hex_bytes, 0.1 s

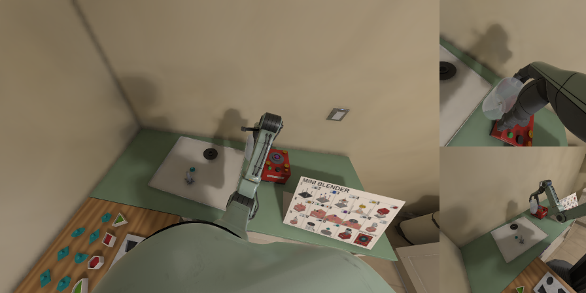R 200 601 551, 0 100 -3, 21 3 98, 104, tips 19 -7 149, 31 118 150, 8 115 150, -13 52 68. Base. Head -29 49. Camera 893, 0 76 65, 100 0 0

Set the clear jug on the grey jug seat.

6D38557D48077FE848399800800800800800800800800800800800800800800800800800
